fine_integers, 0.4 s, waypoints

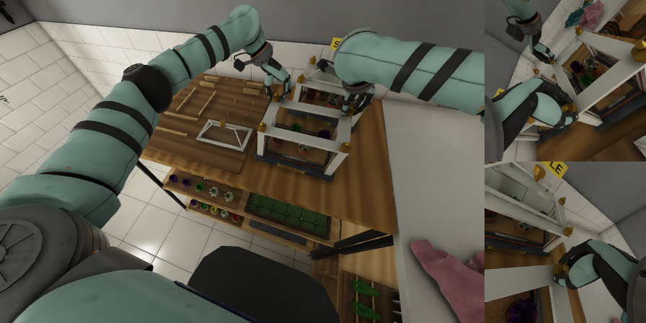R 624 -114 149, -1 1 -100, 67 -74 -1, 17, tips 13 26 104, 19 57 105, 3 54 104. L 634 106 149, 0 0 -100, -7 100 0, 17, tips 15 -25 104, 20 -54 105, 5 -55 105. Base. Head 20 47. Camera 157 28 493, 50 23 -83, 34 -94 -6
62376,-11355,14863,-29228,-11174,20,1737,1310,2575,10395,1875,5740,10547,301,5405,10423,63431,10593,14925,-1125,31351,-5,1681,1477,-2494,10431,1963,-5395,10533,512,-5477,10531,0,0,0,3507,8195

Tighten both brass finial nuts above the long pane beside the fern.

62424,-11492,14954,-25431,-18517,51,2074,1275,2417,10404,1812,5852,10576,287,5546,10450,63440,10487,14925,-9350,29954,40,2018,1397,-2367,10439,1955,-5575,10540,518,-5646,10527,-3,7,0,3484,8197
